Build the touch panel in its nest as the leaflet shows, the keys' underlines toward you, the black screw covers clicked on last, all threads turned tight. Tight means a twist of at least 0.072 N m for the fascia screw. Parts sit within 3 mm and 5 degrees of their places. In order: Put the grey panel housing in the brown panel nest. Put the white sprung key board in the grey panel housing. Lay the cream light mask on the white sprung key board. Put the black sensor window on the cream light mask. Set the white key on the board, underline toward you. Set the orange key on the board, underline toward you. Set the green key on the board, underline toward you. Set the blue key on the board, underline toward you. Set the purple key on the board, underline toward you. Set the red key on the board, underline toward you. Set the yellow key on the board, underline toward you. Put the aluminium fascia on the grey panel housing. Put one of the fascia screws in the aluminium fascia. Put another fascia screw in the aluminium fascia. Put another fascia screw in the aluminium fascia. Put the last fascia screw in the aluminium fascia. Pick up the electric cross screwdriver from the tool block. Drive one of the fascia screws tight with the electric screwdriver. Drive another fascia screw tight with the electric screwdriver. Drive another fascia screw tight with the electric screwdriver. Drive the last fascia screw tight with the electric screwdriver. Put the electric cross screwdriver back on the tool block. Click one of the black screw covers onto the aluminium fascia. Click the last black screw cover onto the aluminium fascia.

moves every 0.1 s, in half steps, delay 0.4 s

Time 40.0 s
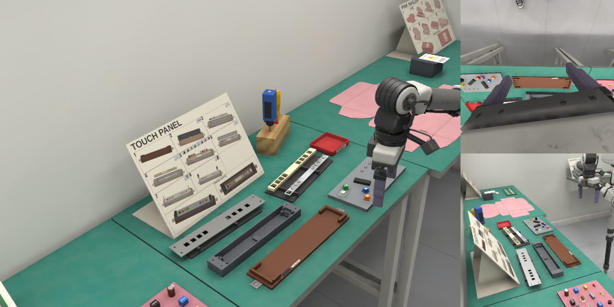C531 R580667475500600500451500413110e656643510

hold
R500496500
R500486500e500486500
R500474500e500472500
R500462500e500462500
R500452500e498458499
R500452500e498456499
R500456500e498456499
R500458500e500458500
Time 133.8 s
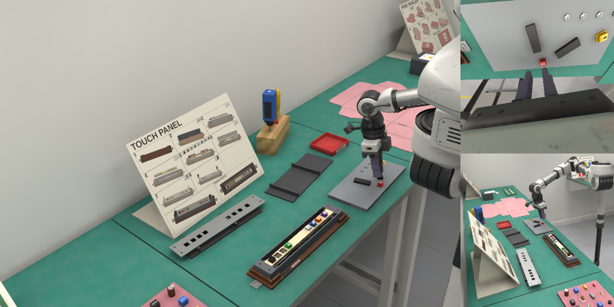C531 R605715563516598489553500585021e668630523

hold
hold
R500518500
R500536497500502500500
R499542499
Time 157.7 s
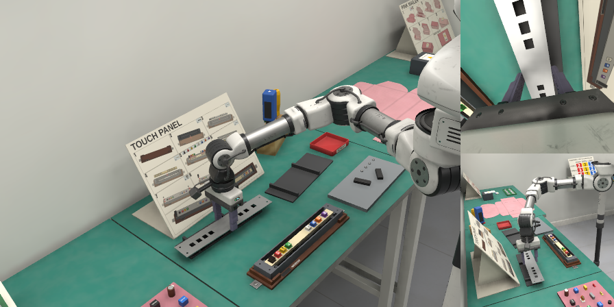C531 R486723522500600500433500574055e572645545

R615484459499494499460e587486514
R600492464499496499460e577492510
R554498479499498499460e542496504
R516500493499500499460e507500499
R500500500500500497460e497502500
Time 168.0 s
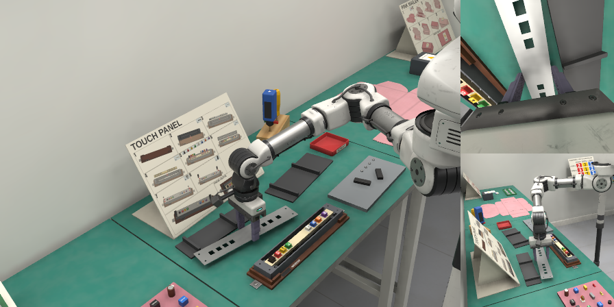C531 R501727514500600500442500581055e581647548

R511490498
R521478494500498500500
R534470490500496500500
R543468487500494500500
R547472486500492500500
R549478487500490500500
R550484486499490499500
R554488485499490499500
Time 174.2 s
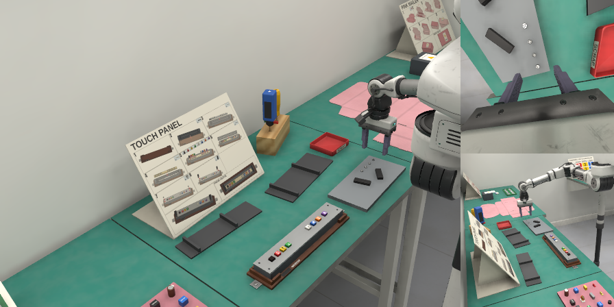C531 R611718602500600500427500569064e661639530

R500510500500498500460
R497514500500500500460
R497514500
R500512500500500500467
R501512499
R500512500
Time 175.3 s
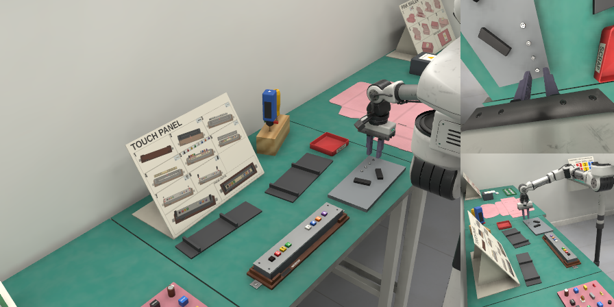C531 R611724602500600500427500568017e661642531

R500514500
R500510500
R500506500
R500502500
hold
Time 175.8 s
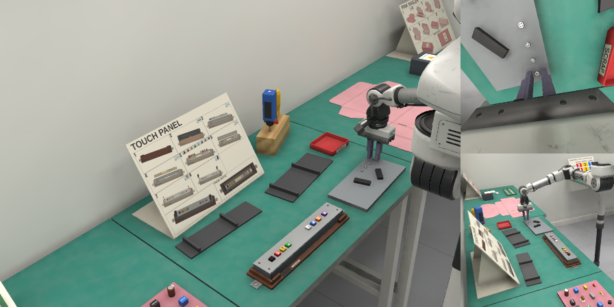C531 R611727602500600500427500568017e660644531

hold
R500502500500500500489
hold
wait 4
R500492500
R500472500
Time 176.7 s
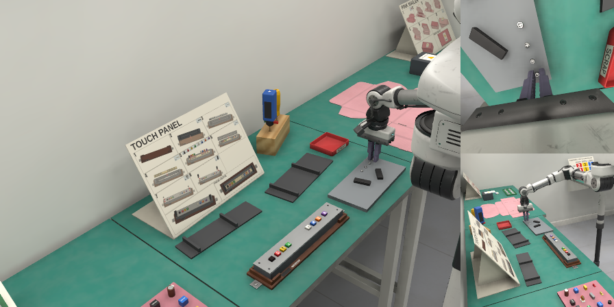C531 R611728602500600500427500568008e660644531

R492456486
R477454461
R460458434
R446466410
R438476399
R434484392
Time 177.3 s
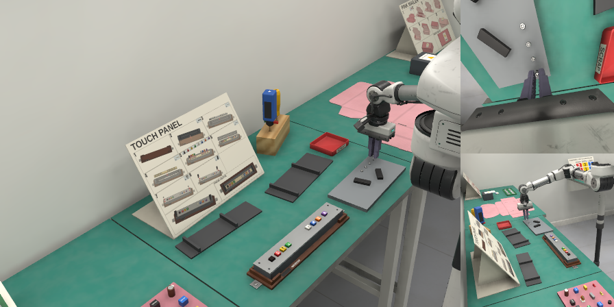C531 R609721599500600500427500568008e662639529

R432488389
R433490387
R433492387
R430492387e484494515
R432496392
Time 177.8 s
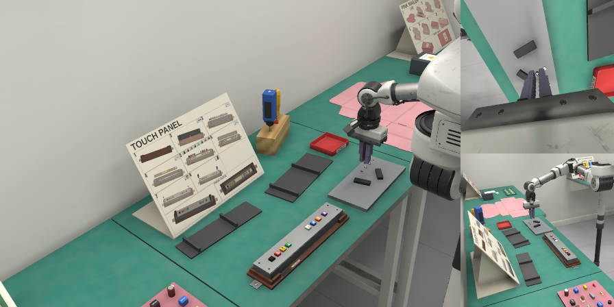C531 R593714574500600501427500568008e665630525

R437500397
R446506410499502501500
R459512429
R471516451
R481516471
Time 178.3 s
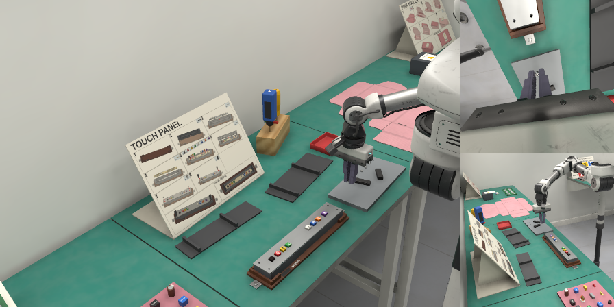C531 R575712544500600501427500568008e659628530

R489514483
R496512493
R499510499
hold
hold
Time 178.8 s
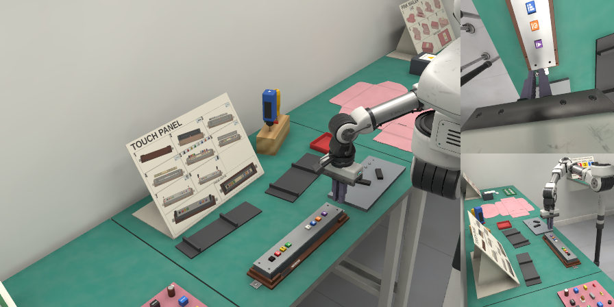C531 R566715530500600500428499569008e653630535

hold
R500504500
R500510497
R500512497
R500512500
R500510500
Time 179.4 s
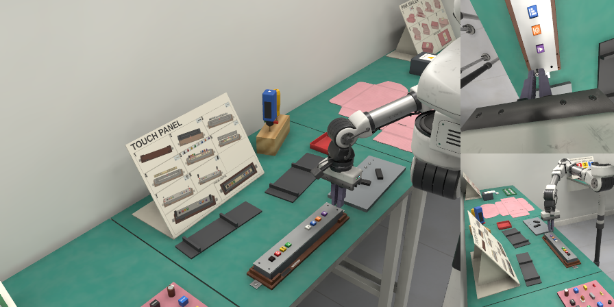C531 R566717529499600500428499569008e652631536

R500508500
hold
hold
R501504501
R503502503
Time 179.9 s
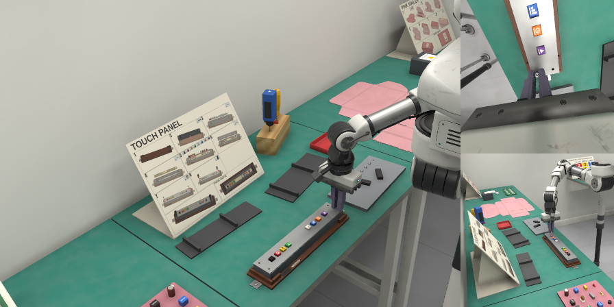C531 R566720528499600500428499569008e651632537

hold
R500502503
R497502500
R496500498
hold
R497498497
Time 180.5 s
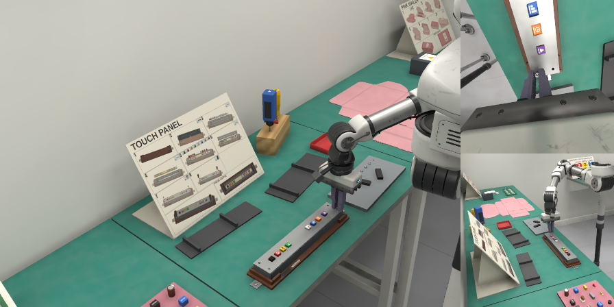C531 R566720529499600500428500569008e651633536

R499498496
hold
R502500496
R501500499499498501500
R499498499
hold
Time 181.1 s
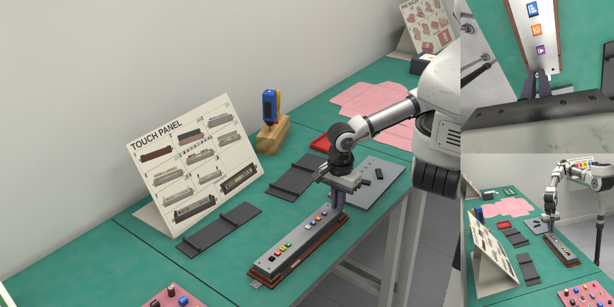C531 R566721529500600500428500569008e651632537

R497500500
hold
R499500499
hold
hold
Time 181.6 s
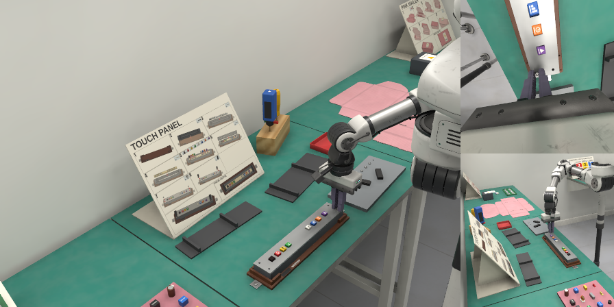C531 R566721529499600500427500568008e651633537

R499500499500500500507
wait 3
R500492500
R500478500
R513470520
R532472555
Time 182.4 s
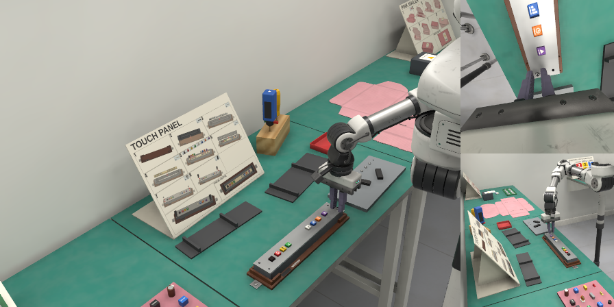C531 R566721528500600500427500568015e651633537

R549482585
R559492601
R563502608
R564506610
R564508610
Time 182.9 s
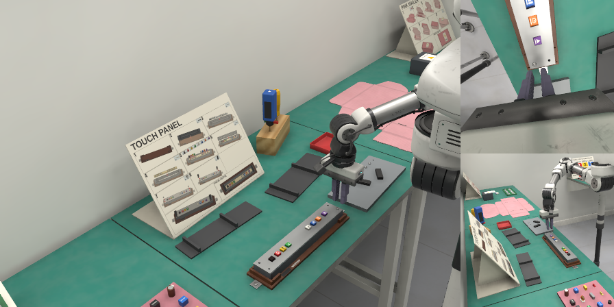C531 R570715536499600500427500568015e658628531

R566510611e513524493
R564510610
R561510610
R556510601
R548508584
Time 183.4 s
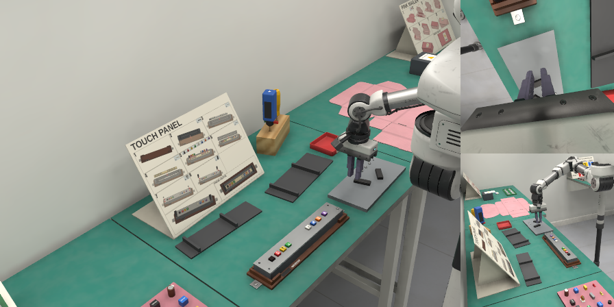C531 R588715566499600499427500568015e665631526

R537506564
R524504543
R512504524
hold
R500500503501500499500
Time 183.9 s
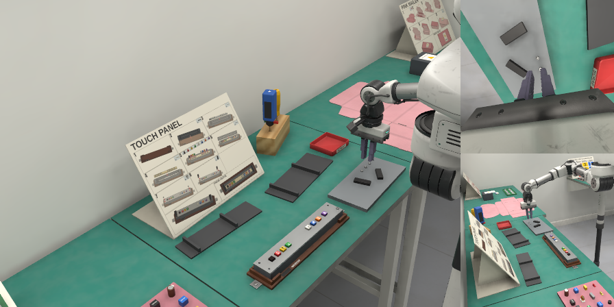C531 R604718592499600499427500568015e663636528

hold
hold
R499518499500500500503
R500534500
R499540501
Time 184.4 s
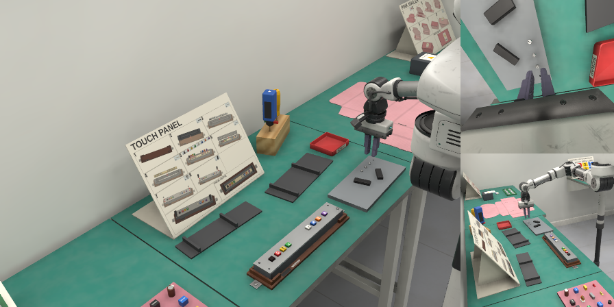C531 R606718596500600500427500568015e662637529

R500536500
R499526499
R500514500
R500506500
hold
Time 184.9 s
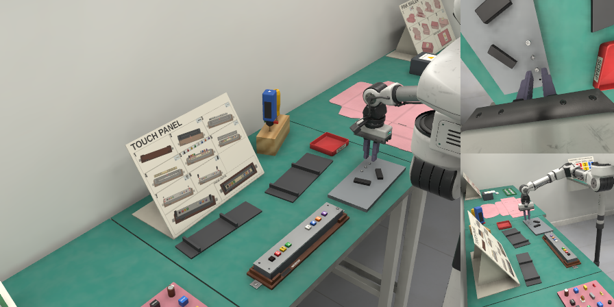C531 R606725597500600500427500568018e661641530

hold
R500504500500500500488
hold
hold
hold
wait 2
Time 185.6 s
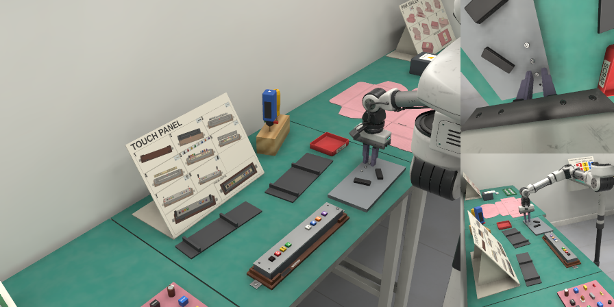C531 R606728597500600500427500568018e661642531

R500492500
R500472500
R491456487
R473452462
R453458435
R436466412
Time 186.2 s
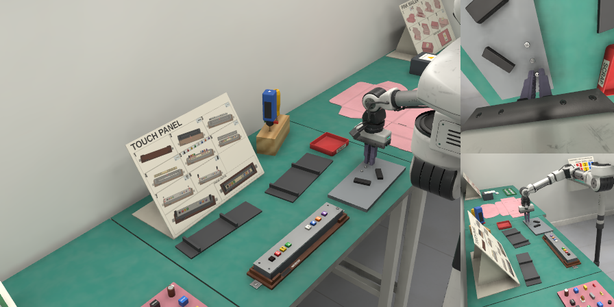C531 R606725597500600500427500568008e661640530

R427474398
R420482391
R417486388
R417490388
R419492390
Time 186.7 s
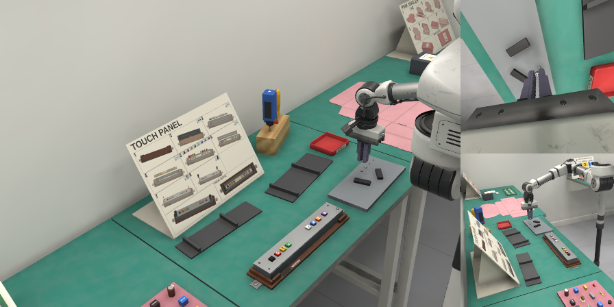C531 R592715578500600501427500568008e663631527

R420496391
R432502404e456506532
R446510425
R459514445
R473518465
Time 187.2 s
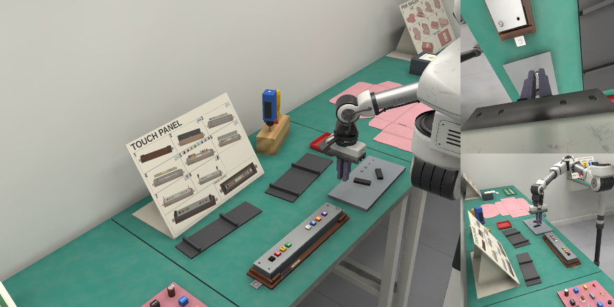C531 R570712548500600501427500568008e655626533

R485518481
R495514491499502501500
R499508499
hold
hold
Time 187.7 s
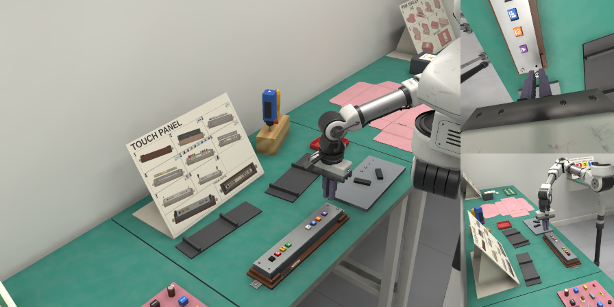C531 R560716535500600500427500568008e647629539

hold
R500506500500498500500
R500512500
R500512500
R500512500
R500510500
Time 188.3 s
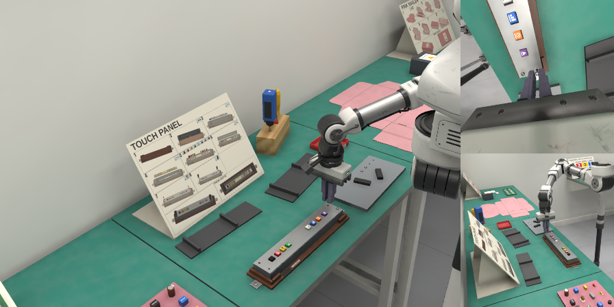C531 R560718534499600500427500569008e646630539

R500508500
hold
R499502499
hold
hold
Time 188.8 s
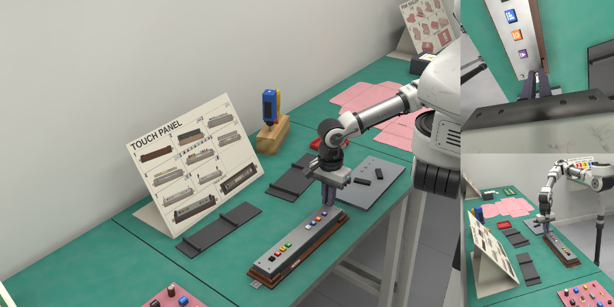C531 R560721534500600500427500568008e645632540

R499502499500500500507
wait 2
R500500500
R503490503
R507474510
R520468528
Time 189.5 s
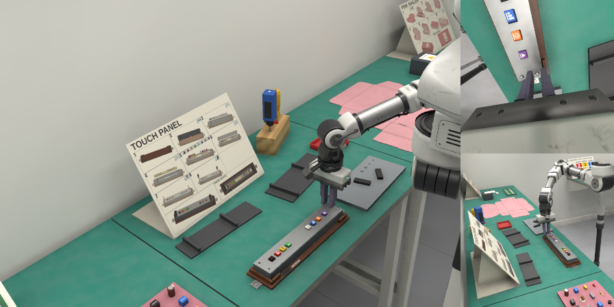C531 R560721534500600500427500568015e645632540

R536474551
R554486575
R569494597
R577502609
R578508610
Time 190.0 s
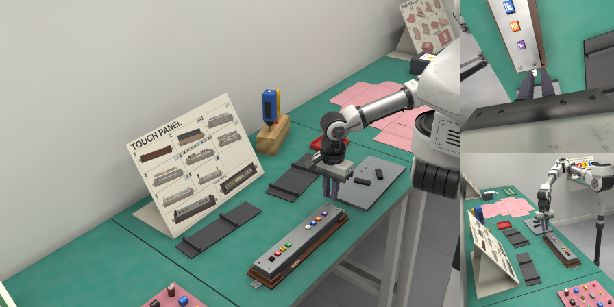C531 R565715540500600500427500568015e650628536

R578512610
R580512612
R574512603
R564510588501500499500
R547508568
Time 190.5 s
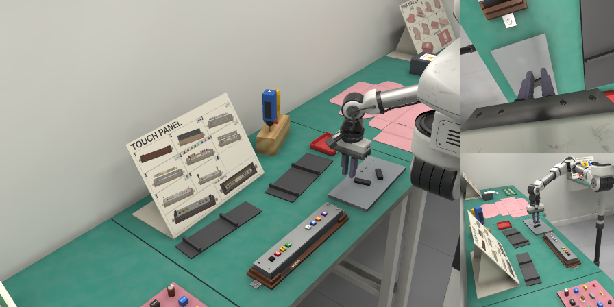C531 R583716566499600499427500568015e660629529

R532504546
R518504525
R505502509
R500500503
hold
